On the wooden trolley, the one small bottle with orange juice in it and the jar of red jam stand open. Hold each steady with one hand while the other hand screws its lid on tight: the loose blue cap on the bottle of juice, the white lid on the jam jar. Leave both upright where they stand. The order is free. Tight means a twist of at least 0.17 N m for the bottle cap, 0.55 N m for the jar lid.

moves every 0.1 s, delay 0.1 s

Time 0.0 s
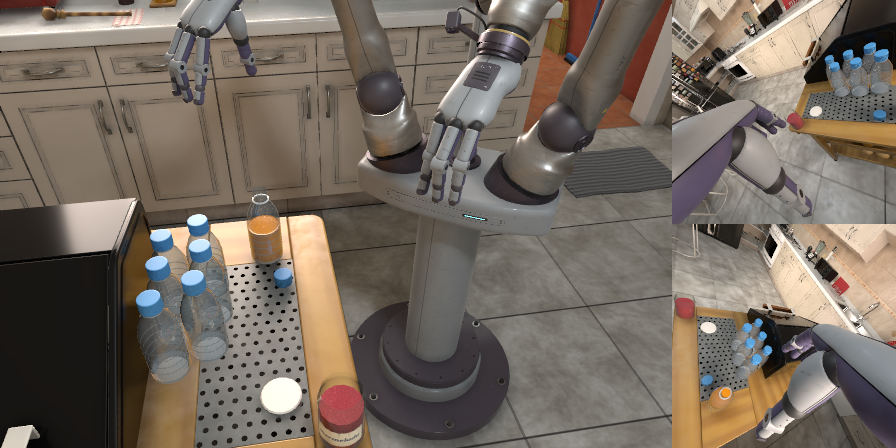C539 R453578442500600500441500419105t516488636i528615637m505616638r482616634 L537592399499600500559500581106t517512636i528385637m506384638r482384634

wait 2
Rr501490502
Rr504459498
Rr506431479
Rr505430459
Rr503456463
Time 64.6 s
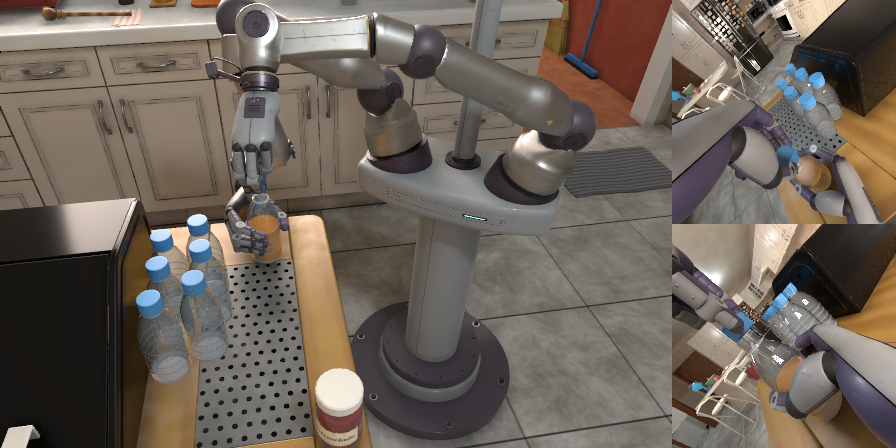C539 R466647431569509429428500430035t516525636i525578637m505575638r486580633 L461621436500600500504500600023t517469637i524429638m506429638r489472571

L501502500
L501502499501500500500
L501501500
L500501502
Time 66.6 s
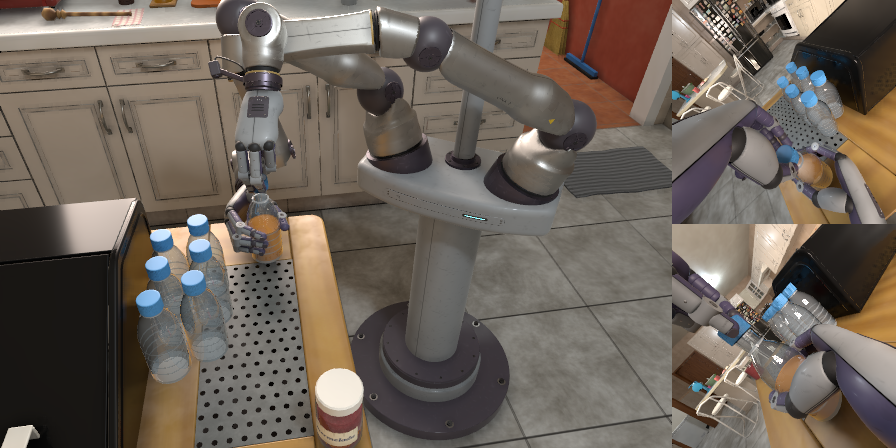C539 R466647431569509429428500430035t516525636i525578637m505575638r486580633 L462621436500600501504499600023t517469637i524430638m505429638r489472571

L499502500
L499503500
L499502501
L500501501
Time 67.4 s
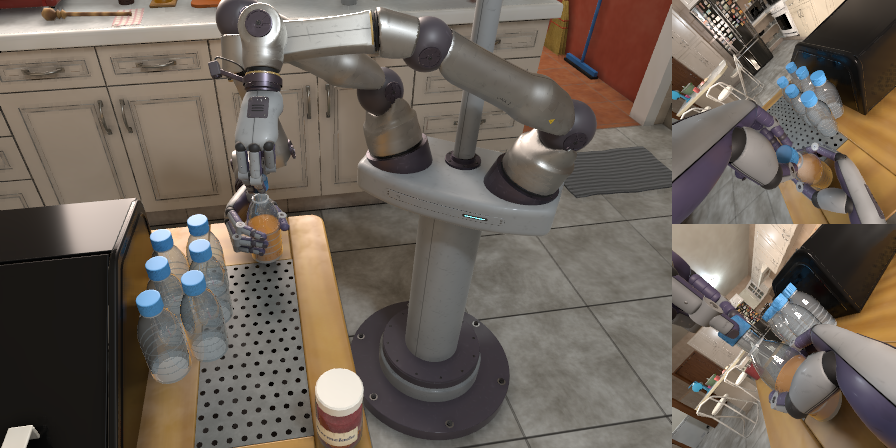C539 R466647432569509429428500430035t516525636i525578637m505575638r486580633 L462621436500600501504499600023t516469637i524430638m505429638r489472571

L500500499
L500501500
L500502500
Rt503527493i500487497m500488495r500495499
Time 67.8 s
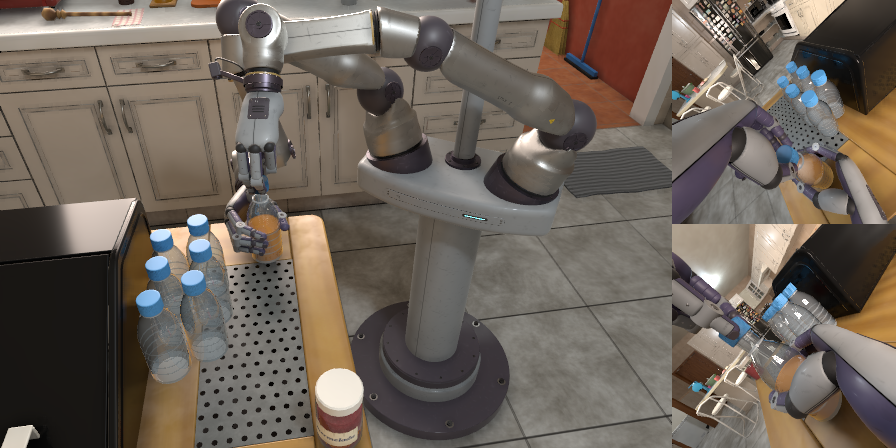C539 R466647432569509429428500430035t516525636i525578637m505575638r486580633 L462621436500600501504499600023t516469637i524430638m506429638r489472571

L500502500
L500502500
L500502500
L500502500
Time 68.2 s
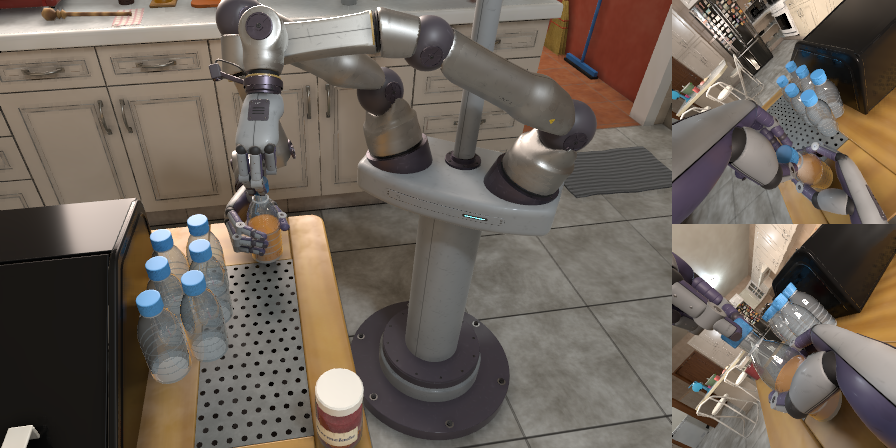C539 R466647431569509429428499430035t517525636i525577637m506575637r486580633 L462622436500600501504499600023t516469637i524430638m506429638r489472571

hold
L500501500
L500502500
L501502500500500501500
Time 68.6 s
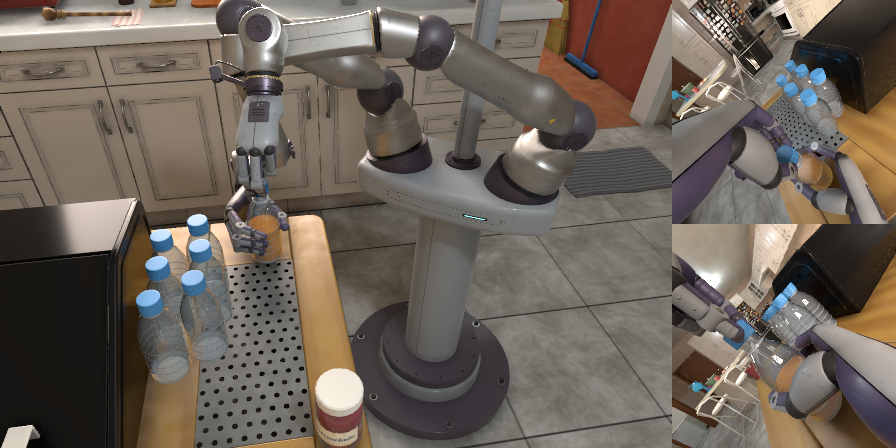C539 R466647431570509429428499430035t517525636i525577637m505575637r486580633 L462623436500600501504499600023t516469637i524430638m506429638r489472571

L501502500
L500502500
hold
Ri500488498m500489496r500495499 L500502500
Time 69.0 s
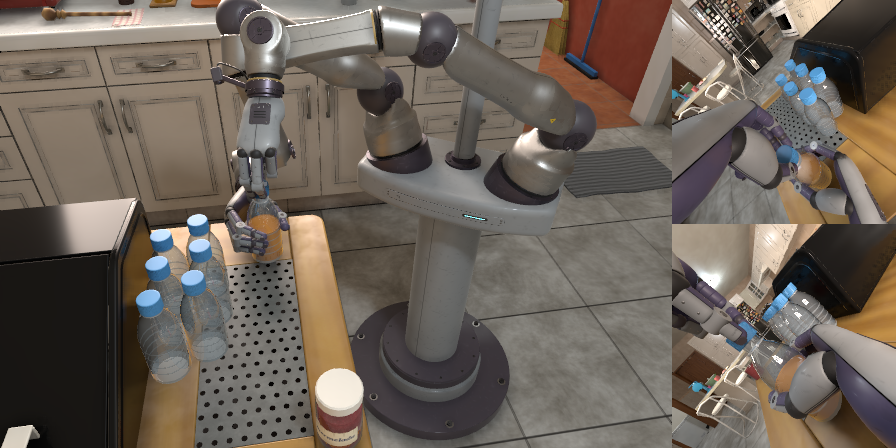C539 R466647431569509429428499430035t517525636i525577637m506575637r486580633 L462624436499600501504499600023t516469637i524430638m505429638r489472571

L500502500
L500502499500500501500
L500502500t503471490
L500502500
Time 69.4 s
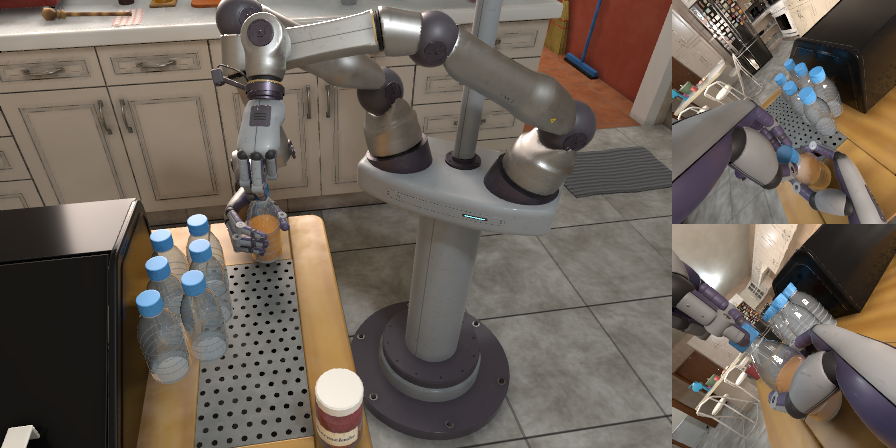C539 R466647431569509429428499430035t517525636i525578637m506575637r486580633 L462624436498600501504499600023t516469637i524430638m505429638r489472571

L500501500
L501502500
L500503500500500501500
L500503500
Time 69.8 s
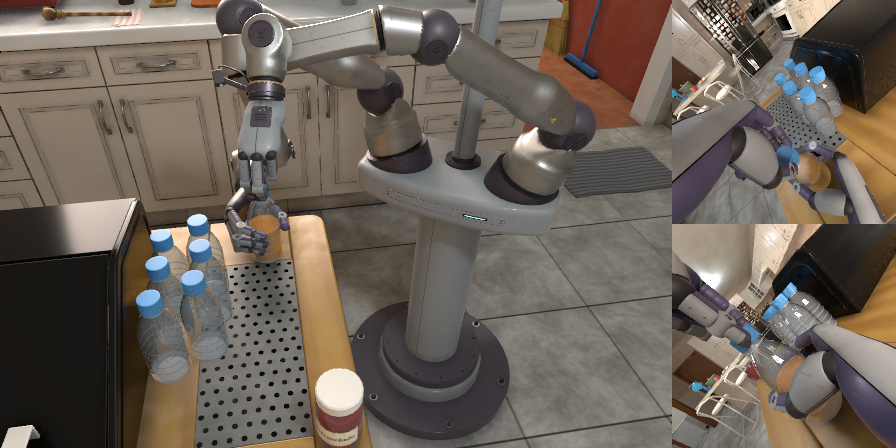C539 R466647431569509429428499430035t517525636i525578637m506575637r486580633 L462625436498600500504500600023t517469637i524430638m506429638r489472571

L500503500500501500500
hold
L500503500500500500500
hold
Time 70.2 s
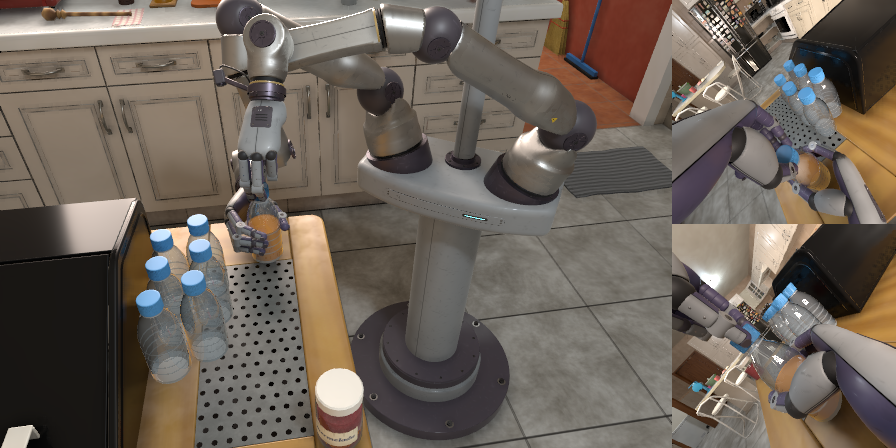C539 R466647431569509429428499430035t517525636i525578637m506575637r486580633 L462625436497600500505500600023t517469637i524430638m505429637r489472571

L500500500
hold
hold
hold
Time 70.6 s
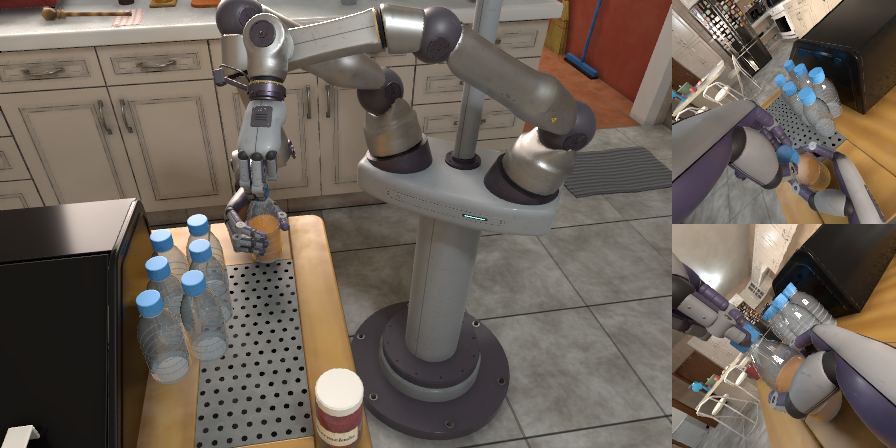C539 R466647431569509429428499430035t517525636i525578637m505575637r486580633 L462625436497600500505500600023t517469637i524430638m505429638r489472571

hold
L500500500500513500500
L500501500500527500500
L501501500501538500500
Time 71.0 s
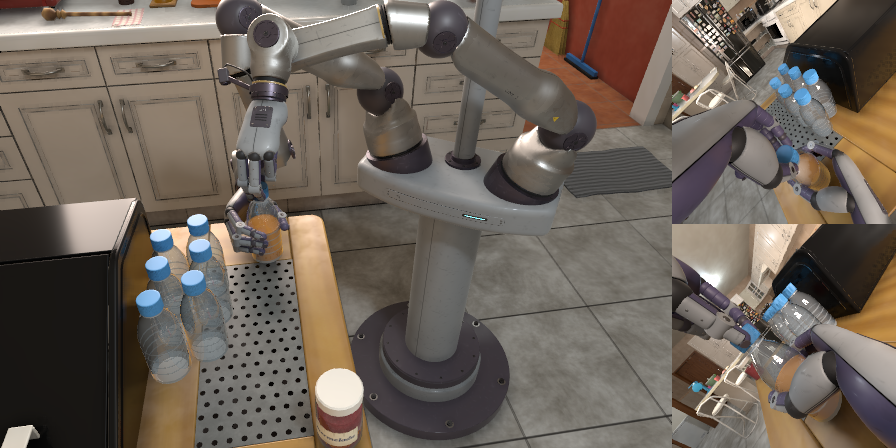C539 R466647431569509429428499430035t517525636i525578637m506575637r486580633 L462625436497600500518500598023t517469637i524430638m506429637r489472571

L500501501501544500500
L501501501501544501500
L501501501501540501500
L501501501501534501500
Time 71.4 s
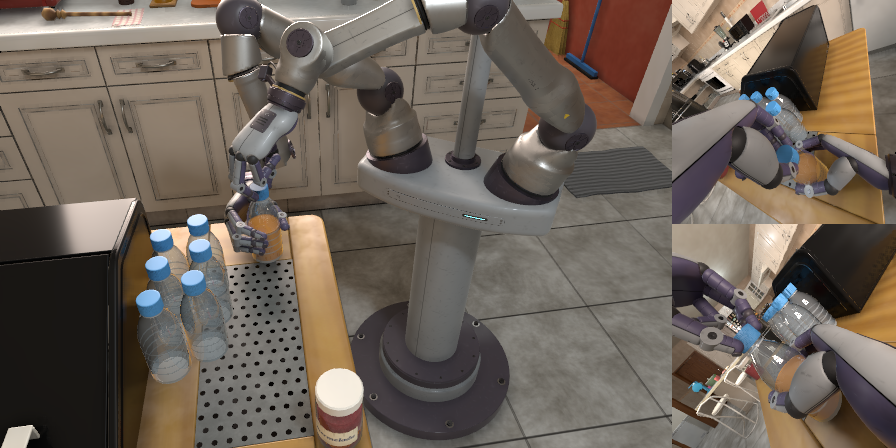C539 R466647432569509429428499430035t517525636i525578637m506575637r486580633 L462625436498600502572500570023t518469637i524430638m506429637r489472571

L501501501500529500500
Rt501527493i500488497r499495499 L501501500500526500500
Ri500488497r499495499 L501501500501525500500
Ri500489498r499495499 L501501500501524500500
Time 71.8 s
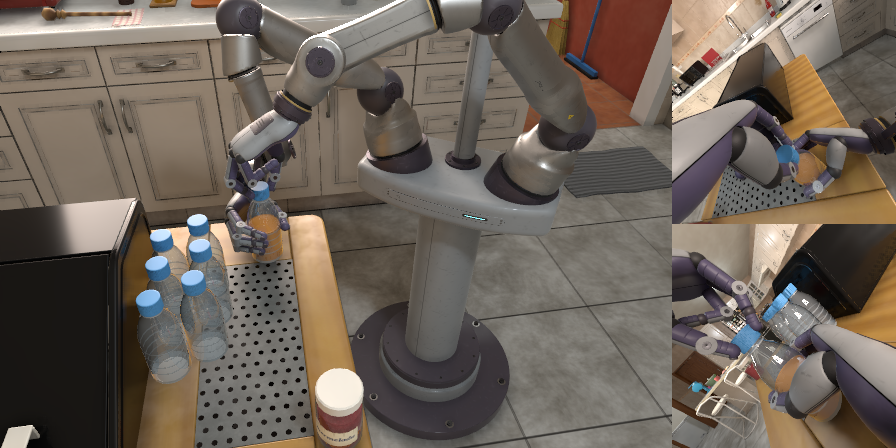C539 R466647432569509429428499430035t517525636i525577637m505575637r486580633 L463625436499600502594500533023t517469637i524430638m505429637r489472571

Ri500489498r499496499 L501501500501525499500
L501501500501526499500
L501502501500528500500
L501501500500531500500
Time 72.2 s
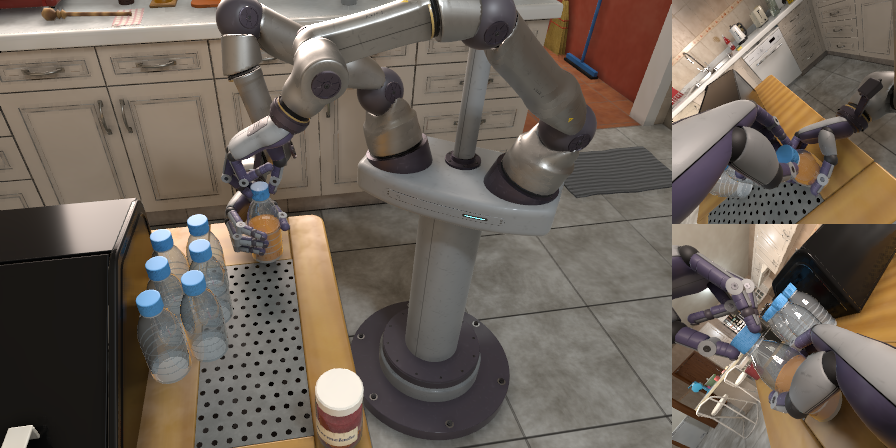C539 R466647432569509428428499430035t516525636i525577637m505575637r486580633 L463625436500600503600500495023t517469637i524430638m505429637r489472571

L501501500501533499500
L501501500501530499500t501470489i499516494m500513494
L501501500501523500500
Ri500489498r499496499 L501501500501513500500
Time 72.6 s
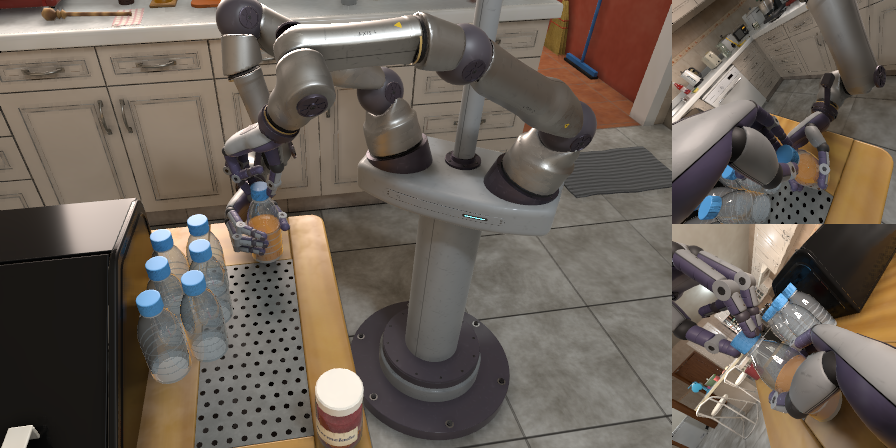C539 R466647432569509428428499430035t516525636i525577637m505575637r486580633 L463625436501600502588500453023t517469637i524430637m506429637r489472571

Ri500489498r499496499 L501501500
Ri500489498r499496499 L501501500500500499500
Ri500489498r499496499
Ri500489498r499496499 Lt501478493i499512496m500510496
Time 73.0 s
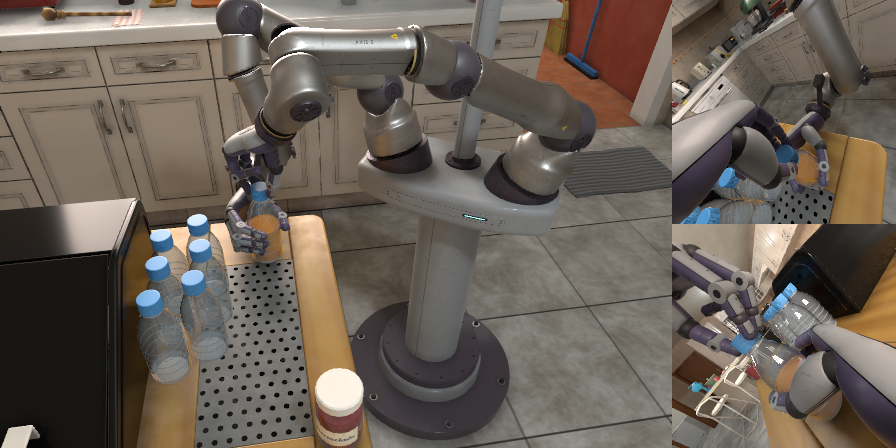C539 R466647432569509428428499430035t516525636i525577637m505575637r486580633 L463625436501600503584500446023t517469637i524430637m505429637r489472571

Ri500489498r499496499 Lt500492498i500504499m500504499
Ri500489498r499496500 Lt500501500i500499500m500499500
Rt502527493i500489498r499496500 Lt500501500i500499500m500499500
Ri500489498r499496500 Lt500502500i500498500m500498500
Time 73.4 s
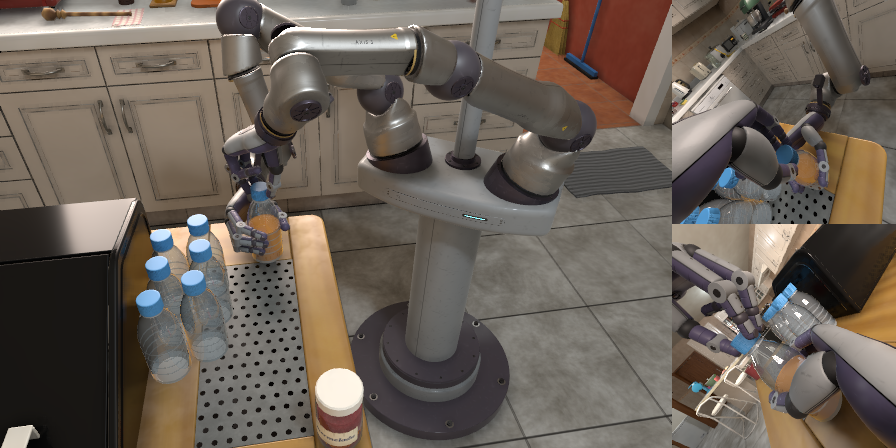C539 R466647432569509428428499430035t516525636i525577637m505575637r486580633 L463625436501600503584500446026t516471637i524428638m506427638r489472571

Ri500488498r499495499 Lt500502500i500498500m500498500
Ri500488498r499495499 Lt500506500i501494500m500494500r500500503
Ri500488497r499495499 Lt500507500i501492500m500491500r500499510
Ri500488497r499495499 Lt500505500i501494500
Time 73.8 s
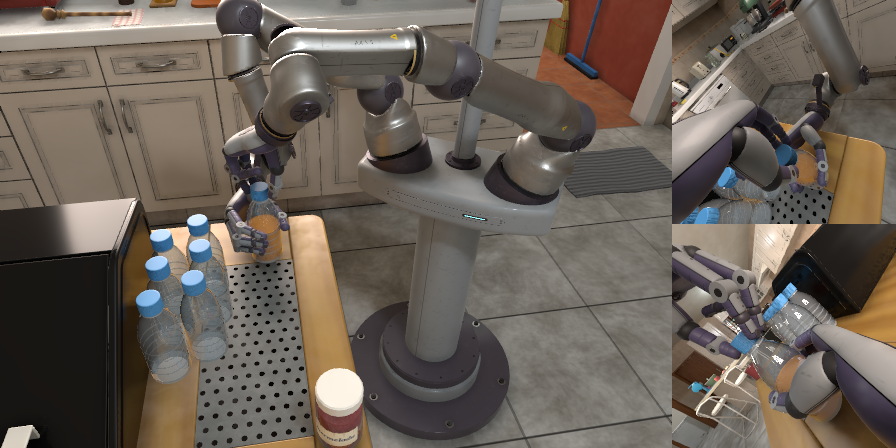C539 R466647431569509429428500430035t516525636i525578637m505575637r486580633 L463625436502600503584500446034t516474637i525424638m505423638r489472572

Ri500488497r499495499 Lm500498500r500498510
Ri500489498r499495499 L500500500500498500500r500498509
Ri500489498r499495499 L499500500500489500500
Ri500489498r499495499 L500500500500479500500
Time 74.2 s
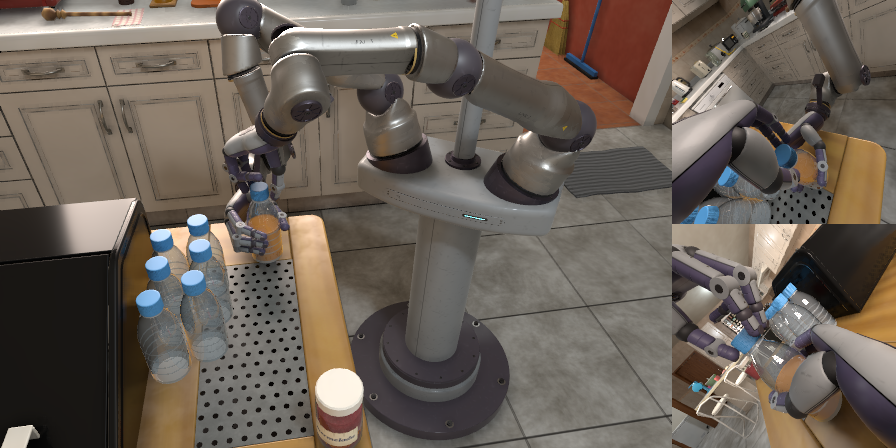C539 R466647431569509429428500430035t516525636i525577637m505575637r486580633 L463625436502600503586500449042t516478637i525419638m505419638r489470585

Ri500489498r499495499 L501499500500470500500r500499502
Ri500489498r499495499 L500499500499462500500
Ri500489498r499495499 L500499500499460500500
Ri500488498r499495499 L500499501499464501500
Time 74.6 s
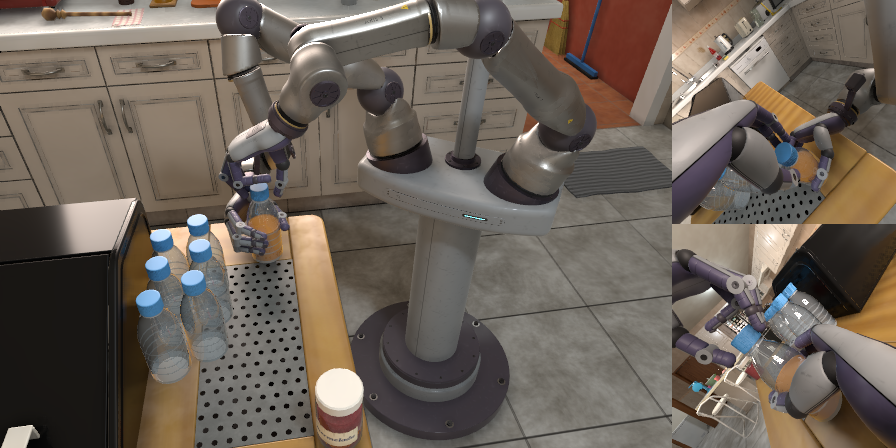C539 R466647431570509429428500430035t516525636i525577637m505575637r486580633 L463625436501600504600499495042t516478637i525419638m506419638r489469588

Ri500488497r499495499 L500499501498467501500
Ri500488497r499495499 L499499502498467501500
Ri500488497r499495499 L498499502499466501500
Ri500489498r499495499 L499500501499463501500
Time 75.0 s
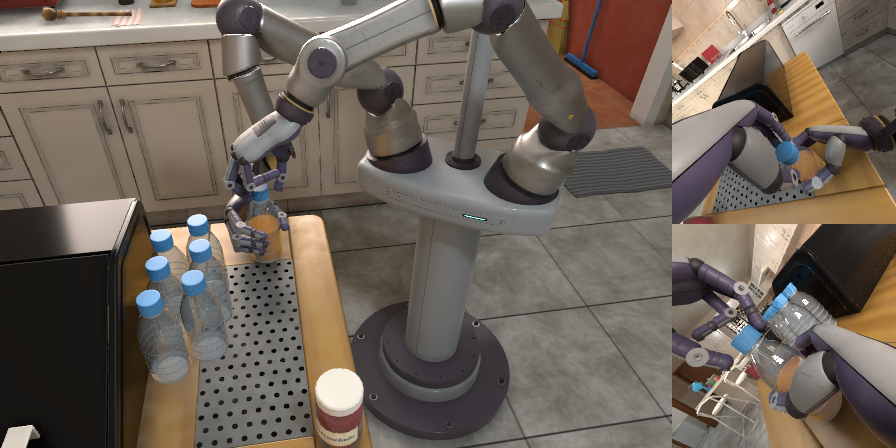C539 R466647431570509429428500430034t516525636i525577637m506575637r486580633 L464625436499600503590499544042t516478637i525419638m505419638r489469588

Ri500489498r499495499 L499500500499459500500
Ri500489498r499495499 L499500500499452500500
Ri500489498r499495499 L499499500498452500500
Ri500489498r499495499 L499500501498460500500
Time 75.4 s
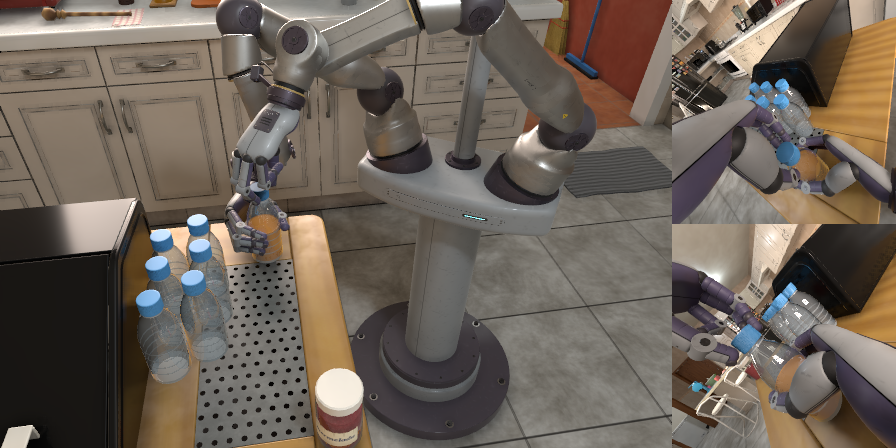C539 R466647431569509429428500430035t516525636i525577637m505575637r486580633 L463625436497600502544499590042t516478637i525419638m506419638r489469588

Ri500489498r499495499 L500500501499471500500
Ri500488498r499495499 L500500501499481500500
Ri500488498r499495499 L499501499499486499500
Ri500488498r499495499 L498501497500487499500
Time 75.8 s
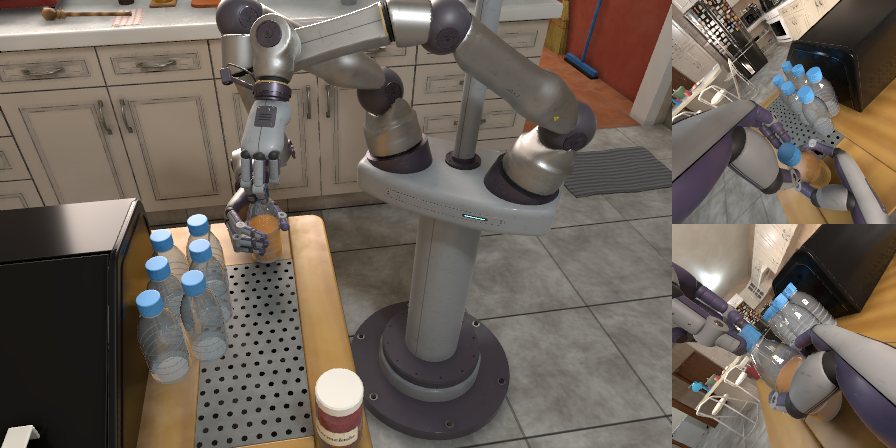C539 R466647431569509429428500430035t516525636i525577637m505575637r486580633 L463625436496600500507500600042t516478637i525419638m506419638r489469588

Ri500488497r499495499 L498501498500489500500
Ri500488497r499495499 L499500499500494500500
Ri501488497r499495499
Ri501489498r499495499
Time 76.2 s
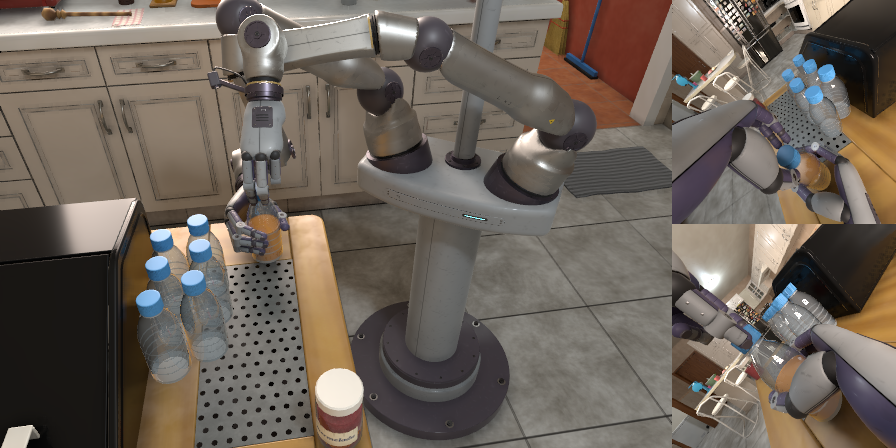C539 R466647431569509429428500430034t516525636i525577637m506575637r486580633 L463625435496600500494500600042t516478637i525419638m505419638r489469588

Ri501489498r499495499
Ri501489498r499495499 Lt500495500i500504500m500504500
Ri501489498r499495499 Lm500505500
Ri501489498r499495499 Lt500495500i500504500m500505500
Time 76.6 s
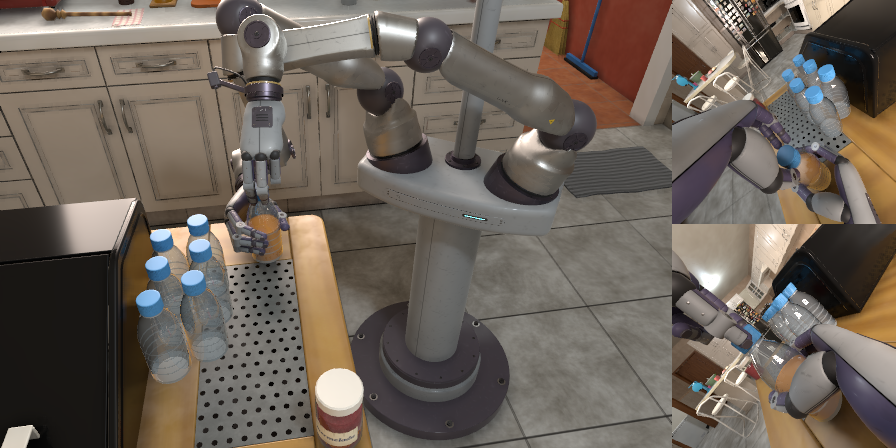C539 R466647431569509429428500430035t516525636i525577637m505575637r486580633 L463625435497600500494500600038t516476637i525421638m506421638r489469588

Ri501489498r499495499 Lt500496500i500504500m500505500
Ri501489498r499495499 Lt500496500i500504500m500505500
Ri501489498r499495499 Lt500501500i500504500m500505500
Ri501488498r499495499 Lt500501500i500504500m500505500
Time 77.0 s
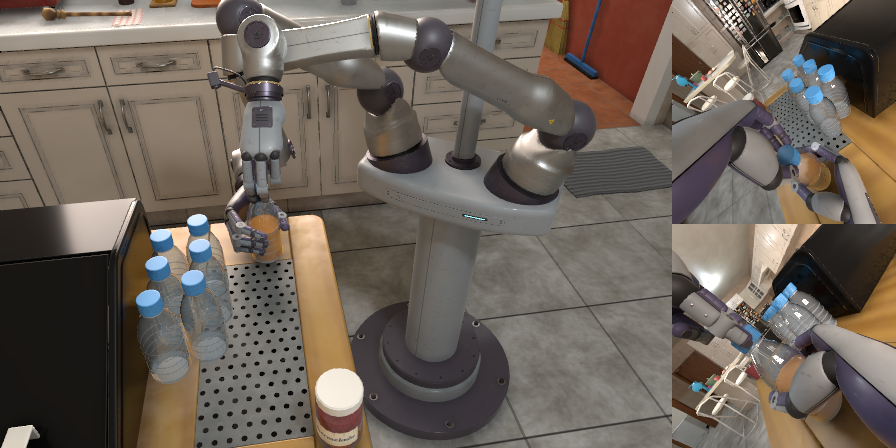C539 R466647431570509429428500430035t517525636i525578637m505575637r486580633 L463625436497600500494500600028t516472637i524426638m505427638r489469588

Ri501488497r499495499 Li500504500m500505500
Ri501489498r499495499 Li500504500m500499500
Ri501489498r499495499 Lt501495499i500501500m500502499
Ri501489498r499495499 Lt502482496i500506498m500507497r500501497
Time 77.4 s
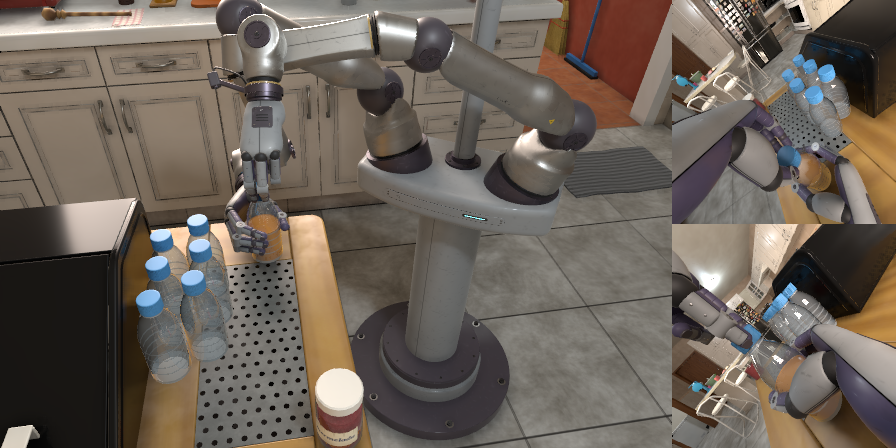C539 R466647432569509429428499430034t516525636i525577637m505575637r486580633 L463625435497600500494500600028t516474637i524429638m506430638r489469588

Ri501489498r499495499 Lt502475493i499510497m500512495r500502495
Ri501489497r499495499 Lt502478494
Ri501489497r499495499 Lt502478493i499511496m500512495r500501495
Ri501489498r499495499 Lr500501495
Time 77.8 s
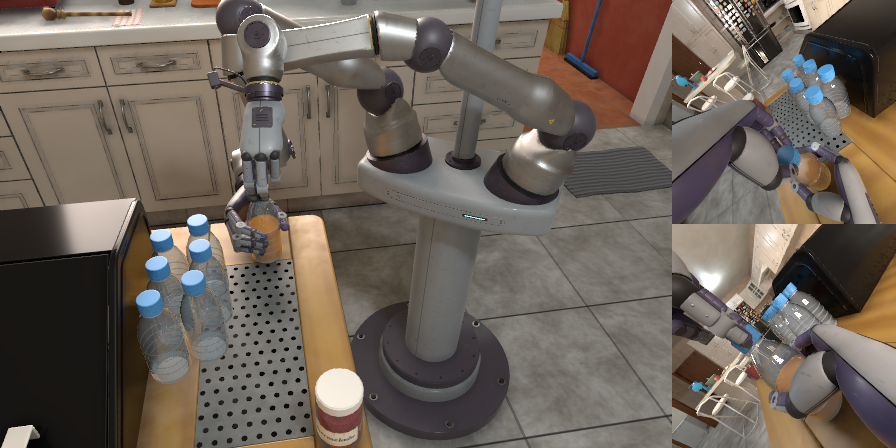C539 R466647431570509429428500430034t516525636i525577637m505575637r486580633 L463625435497600500494500600024t517471637i524429638m505431638r489471583

Ri501489498r499495499 Lt501478494r500501495
Ri501489498r499495499 Li499511497r500501495
Ri501489498r499495499 L500500499500504500500r500501495
Ri501489498r499495499 L500500499500516500500r500501495
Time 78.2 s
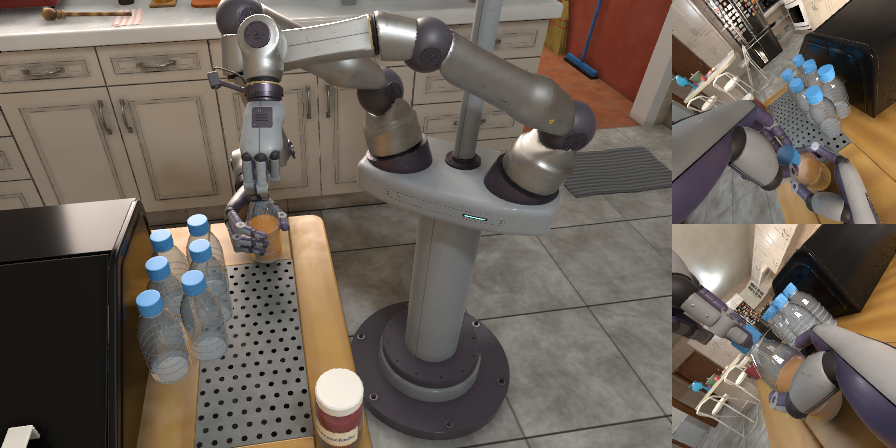C539 R466647431570509429428500430034t517525636i525577637m506575637r486580633 L463625435497600500495500600024t517471637i524430637m506431638r489472577

Ri501489498r499495499 L500500499500529500500r500500495
Ri501488498r499495499 L500501500500540500500t502475492i499512496m500512495r500500496
Ri501488498r499495499 L500501500501546500500t502472490i499514495m500514494r500500497
Ri501488498r499495499 L500501500501548500500t502469489i499516495m500515493
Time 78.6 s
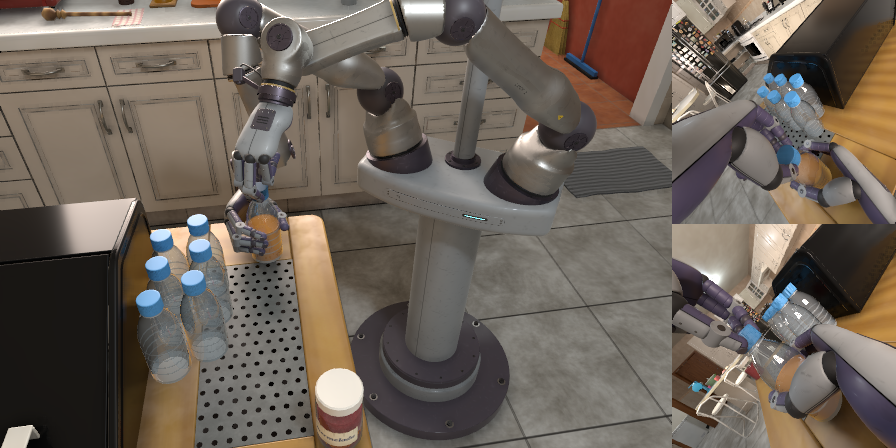C539 R466647431570509429428500430034t517525636i525577637m506575637r486580633 L462625435498600501541500591023t517471637i524430638m506431637r489472572

Ri501489498r499495499 L500501500501544500500
Ri501489497r499495499 L500501500501536501500
Ri501489497r499495499 L499501499501529501500
Ri501489498r499495499 L500501499501526500500
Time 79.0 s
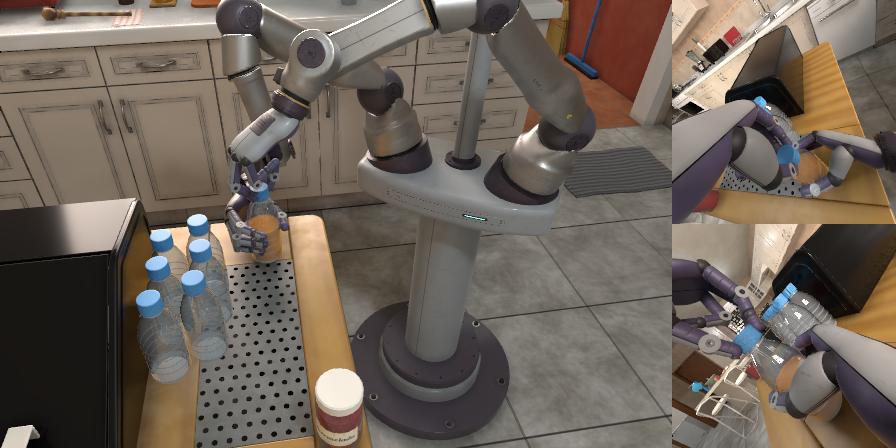C539 R466647432569509429428499430034t517525636i525577637m505575637r486580633 L462625436499600502586500552023t517470637i524430638m506431637r489473571

Ri501489498r499495499 L500501499501525500500
Ri501489498r499495499 L500501500501525500500
Ri501489498r499495499 L500501501500524500500
Ri501489498r499495499 L499501500500522500500
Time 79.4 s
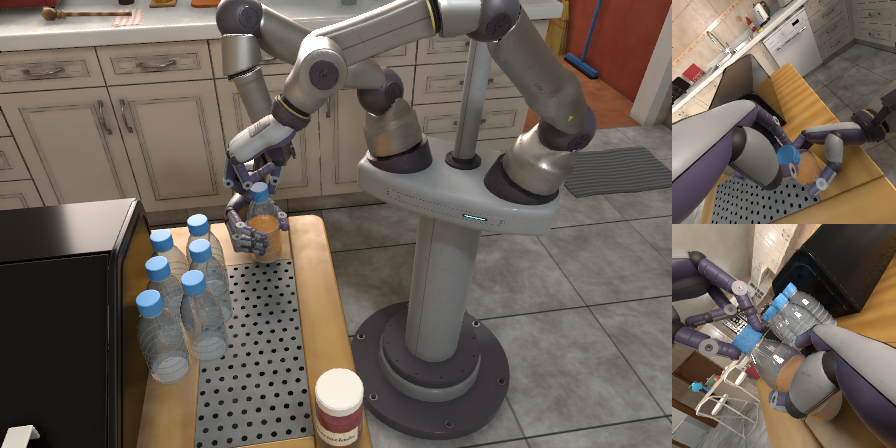C539 R466647431569509429428500430034t517525636i525577637m505575637r486580633 L462625435499600503599500517023t517470637i524430638m506431637r489473571

Ri501489498r499495499 L499501500501517500500
Ri501489498r499495499 L500501500501509500500
Ri501489498r499495499
Ri501489498r499495499 Lt501471490i499515495m500514494
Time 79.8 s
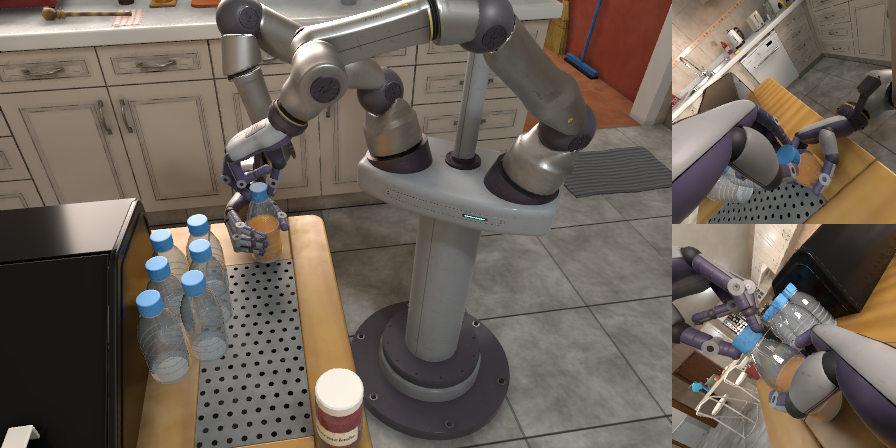C539 R466647431569509429428500430034t517525636i525578637m506575637r486580633 L462625436499600503600501497023t517470637i524430638m505431637r489473571

Ri501489498r499495499 Lt500477493i499512496m500511495r500500499
Ri501489498r499495499 Lt500486497i499507498m500507498
Ri501489498r499495499 Lt500498500i500501500m500501500r500500501
Ri501489498r499495499 Lt500501500i500499500m500499500r500500501
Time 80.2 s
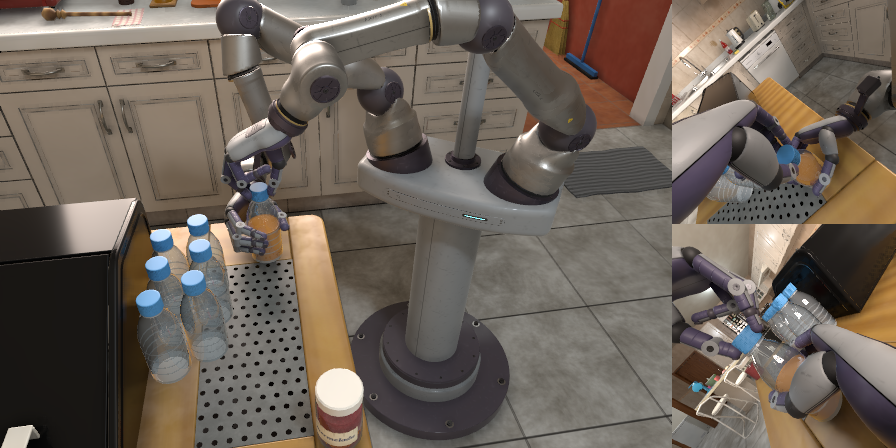C539 R466647431569509429428500430034t517525636i525578637m506575637r486580633 L462625436500600503600501497024t517471637i524429638m505431638r489473570

Ri501489498r499495499 Li500498500m500498500
Ri501489498r499495499 Lt500501500i500498500
Ri501489498r499495499 Lt500502500i500498500m500497500
Ri501489498r499495499 Lt500507500i501493500m500491500r500500505
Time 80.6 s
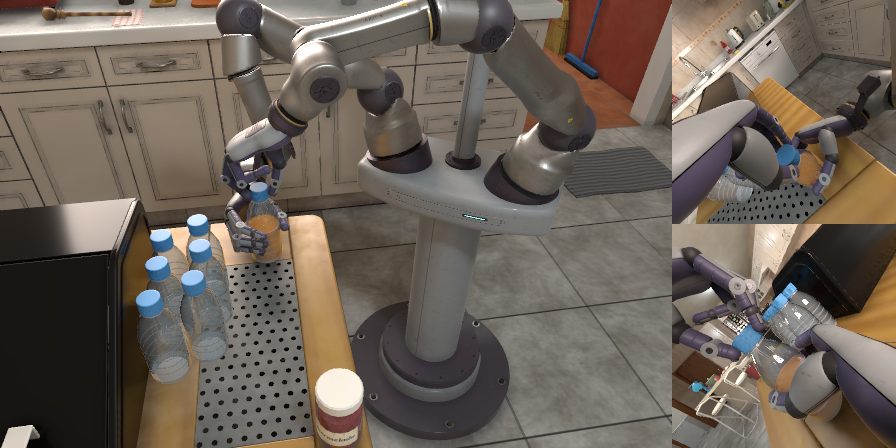C539 R466647431569509429428499430034t517525636i525578637m506575637r486580633 L462625436500600503600500497028t517473637i524427638m506429638r489473571

Ri501489498r499495499 Li501492500m500489500r500499510
Ri501489498r499495499 Lt500504500m500492500r500499510
Ri501489498r499495499 Lt499500500m500497500r500498510
Ri501489498r499495499 Lr500498508
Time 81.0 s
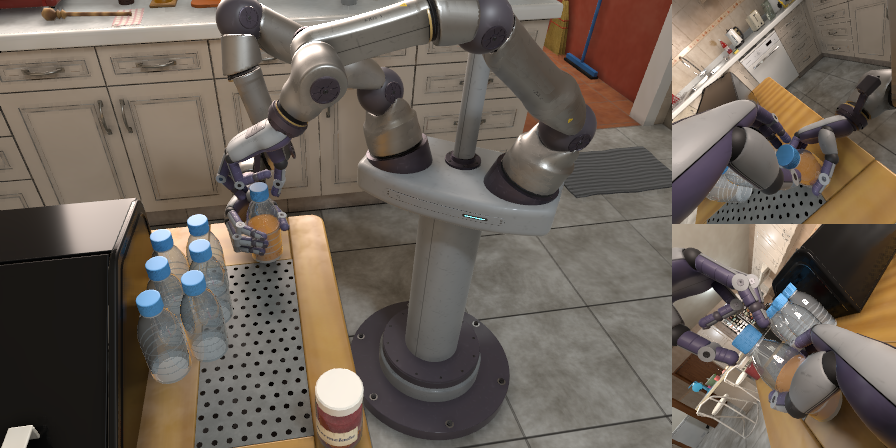C539 R466647431569509429428500430034t517525636i525578637m505575637r486580633 L462625436500600503600500497043t517479637i525419638m505419638r489472580

Ri501489498r499495499 Lr500498506
Ri501489498r499495499 L500500500500495500500
Ri501489498r499495499 L500500499500484499500r500499502
Ri501489498r499495499 L500500500500474499500
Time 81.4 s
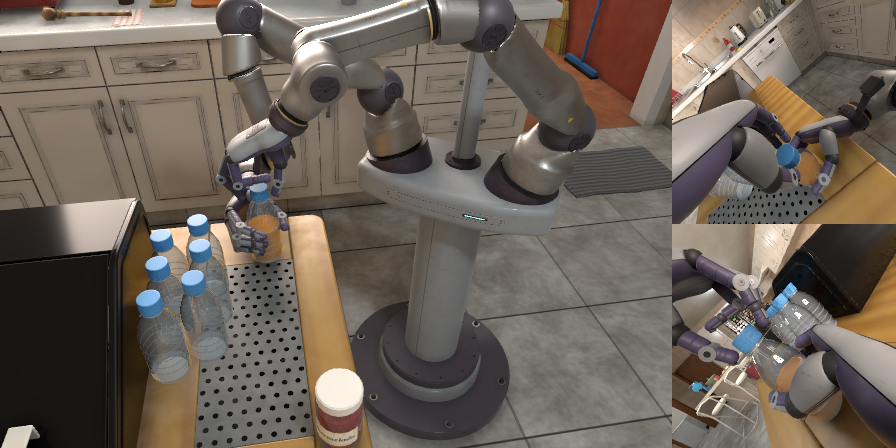C539 R466647431569509429428500430034t517525636i525578637m506575637r486580633 L462625435500600503600500503043t516478637i525419638m506419638r489470587

Ri501489498r499495499 L500500500499469500500
Ri501489498r499495499 L500499501499467501500
Ri501489498r499495499 L499499501499467501500
Rt501526493i501489498r499495499 L499499501499465501500
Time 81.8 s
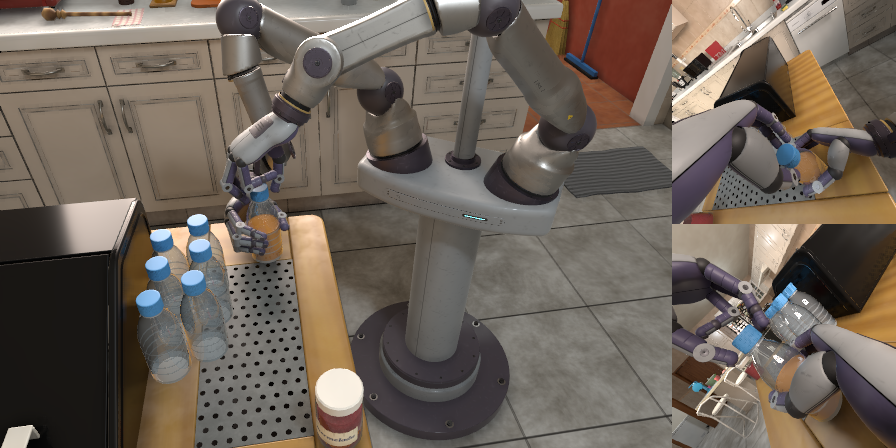C539 R466647431570509429428500430034t517525636i525578637m505575637r486580633 L462625435499600503588499547042t516478637i525419638m505419638r489469588

Ri501489498r499495499 L499500500499457500500
Ri501489498r499495499 L500500500499452500500
Ri501489498r499495499 L500500500499460500500
Ri501489498r499495499 L500500500499471500500
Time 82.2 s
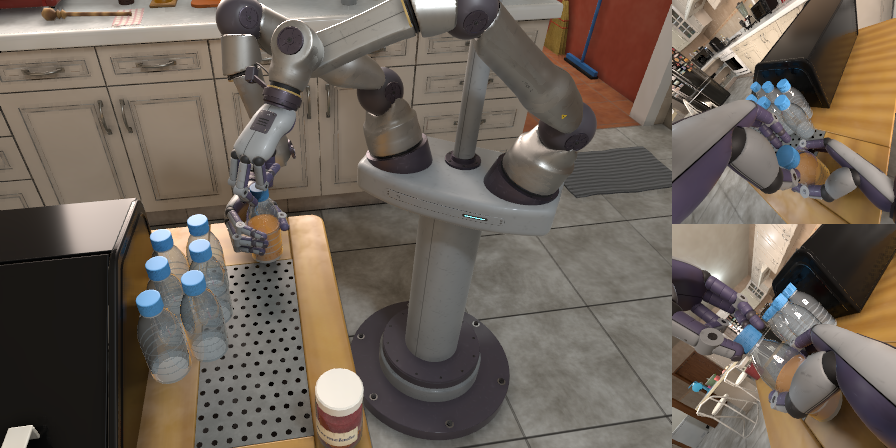C539 R466647431569509429428500430034t517525636i525578637m505575637r486580633 L462625436497600502543499590042t516478637i525419638m506419638r489469588

Ri501489498r499495499 L500501500499479500500
Ri501489498r499495499 L500501501499485499500
Ri501489498r499495499 L500500501499492499500
Ri501489498r499495499
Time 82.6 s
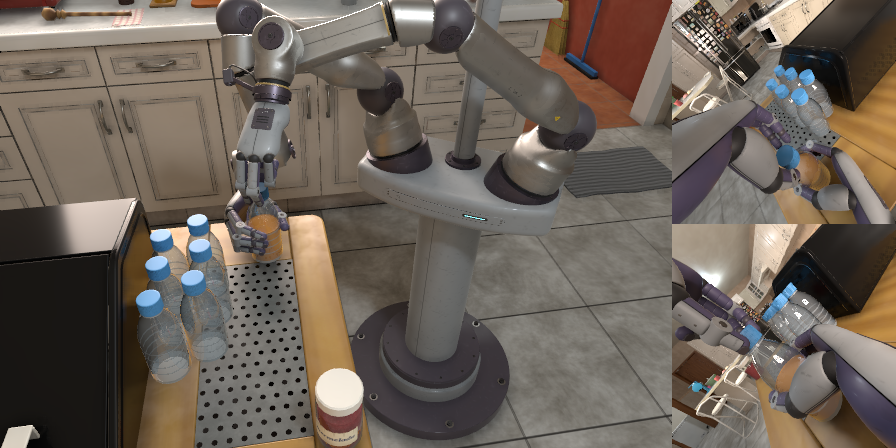C539 R466647431569509429428500430034t517525636i525578637m506575637r486580633 L462625436497600501516500599042t516478637i525419638m505419638r489469588

Ri501489498r499495499 L500500500500500500500
Ri501489498r499495499
Ri501489498r499495499 Lt500497500i500503500m500503500
Ri501489498r499495499 Lt500494500i499506500m500505500
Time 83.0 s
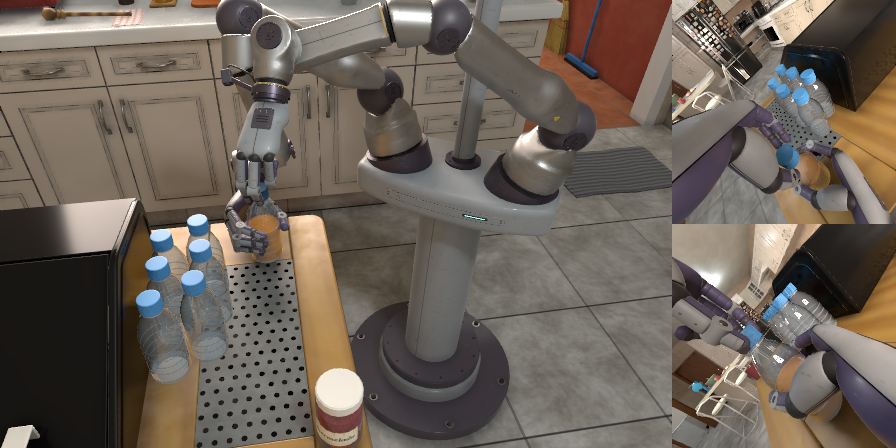C539 R466647431569509429428500430034t517525636i525578637m506575637r486580633 L462625436497600500515500599042t516478637i525419638m506419638r489469588

Ri501489498r499495499 Lm500505500
Ri501489498r499495499 Lt500495500i499506500m500505500
Ri501489498r499495499 Lt500495500i499506500m500505500
Ri501489498r499495499 Lt500495500i499506500m500505500
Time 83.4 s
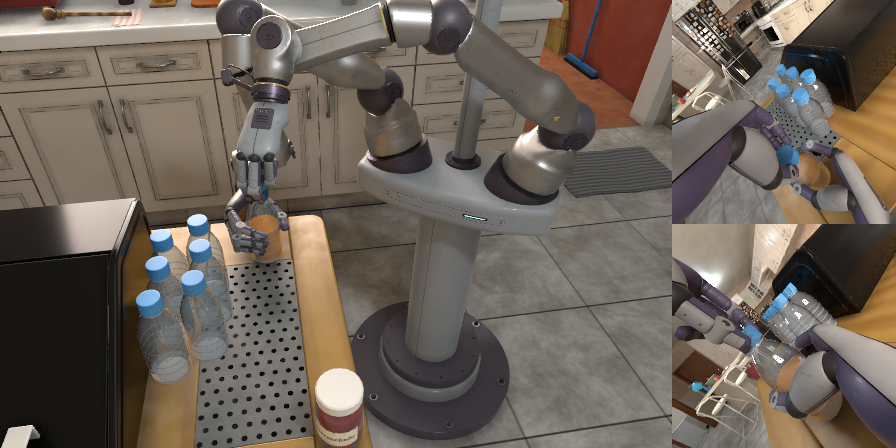C539 R466647431569509429428500430034t517525636i525578637m506575637r486580633 L462625436497600500515500599030t516472637i525426638m505425638r489469588

Ri501489498r499495499 Lt500500499i499506500m500505500
Ri501489498r499495499 Lt500498499i500502499m500501499
Ri501489498r499495499 Lt501486497i499507498m500505498r500501498
Ri501489498r499495499 Lt503473492i499512496m500510495r500502495
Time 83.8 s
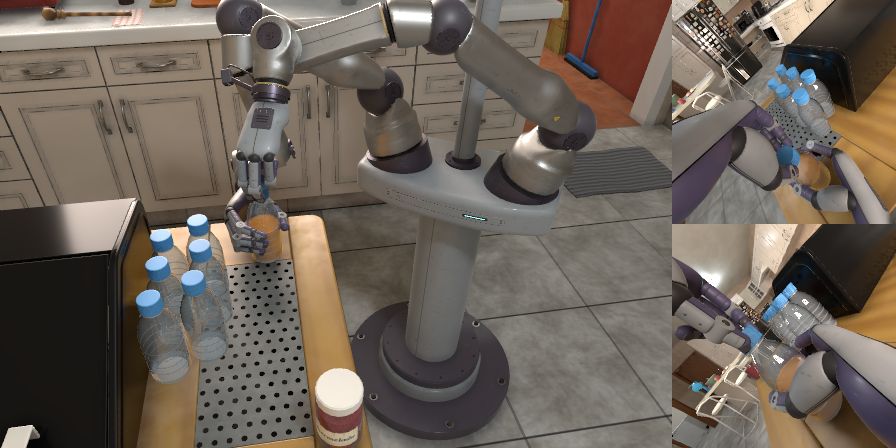C539 R466647432569509429428499430034t516525636i525577637m506575637r486580633 L462625436497600500515500599027t516472637i524429638m506428638r489469588

Ri501489498r499495499 Lt504466488i499517494m500515493
Ri501489498r499495499 Lt503468488r500501495
Ri501489498r499495499 L500500499i499518494r500501495
Ri501489498r499495499 Lm500515494r500501495
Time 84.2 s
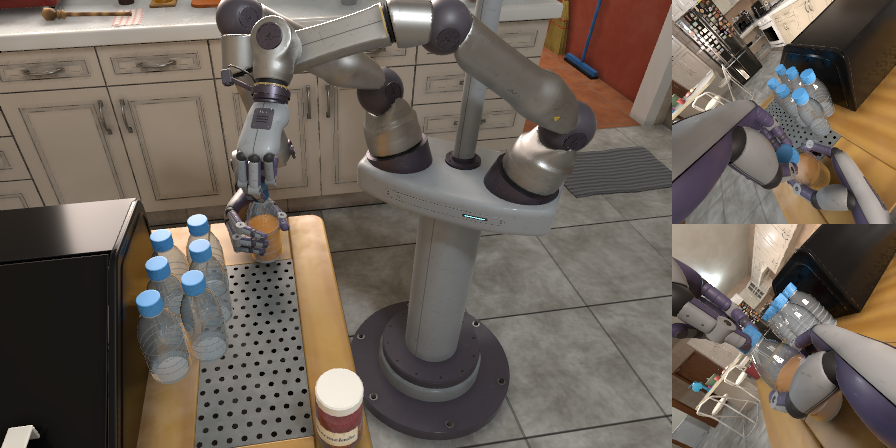C539 R466647431570509429428500430034t517525636i525578637m505575637r486580633 L462625436497600500515500599023t516469637i524429638m505429637r489471583

Ri501489498r499495499 Lr500501495
Ri501489498r499495499 L500500500500502500500r500501495
Ri501489498r499495499 L500500500500512500500r500501495
Ri501489498r499495499 L500500499500524500500r500501495
